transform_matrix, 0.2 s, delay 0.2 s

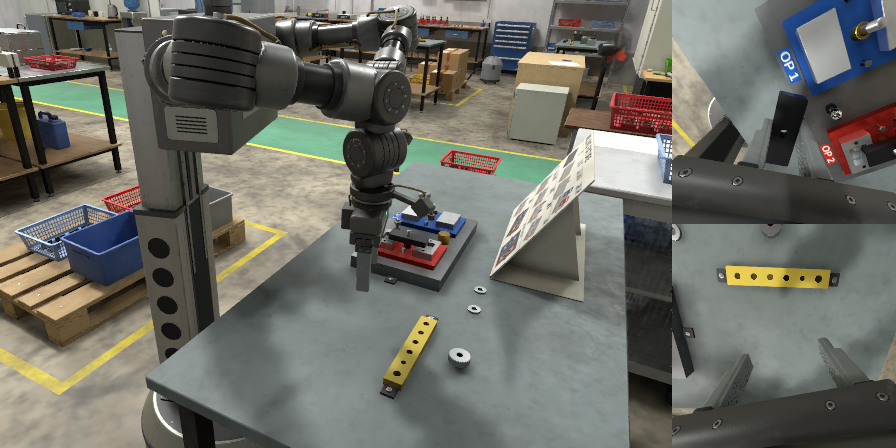R 459 -430 1001, 1 0 -100, -5 -100 0, 80. L 437 23 957, 0 0 -100, 55 -84 0, 29. Base. Camera 513 -1127 1422, -14 89 -44, 98 17 3
right matrix: 0.999 -0.049 0.006 0.459 -0.049 -0.999 -0.002 -0.430 0.006 0.001 -1.000 1.001; gripper: 0.080
left matrix: 0.838 0.545 0.000 0.437 0.545 -0.838 -0.001 0.023 0.000 0.001 -1.000 0.957; gripper: 0.029
base: 0.000 0.000 0.000

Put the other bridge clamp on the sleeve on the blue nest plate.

right matrix: 0.999 -0.049 0.006 0.459 -0.049 -0.999 -0.002 -0.430 0.006 0.002 -1.000 1.002
left matrix: 0.966 0.257 0.004 0.487 0.257 -0.966 0.001 0.029 0.004 0.001 -1.000 0.964; gripper: 0.000
